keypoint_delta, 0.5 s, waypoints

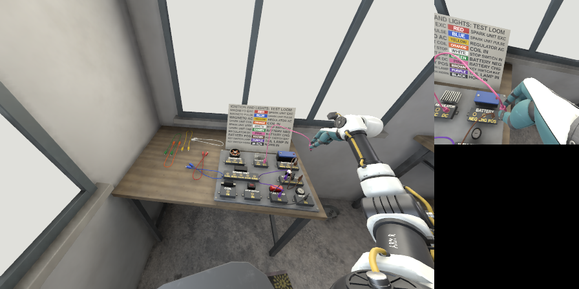R 481 463 551, -40 92 4, 35 11 93, 1, tips 17 35 124, 16 56 125, 7 45 63, -10 43 56, -22 42 51. Base. Camera 666, 1 64 76, 100 -1 0

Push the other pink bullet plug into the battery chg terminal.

R495508476496485581506484563t502523490i505477489m500499500r500499500l501499500 B500500500
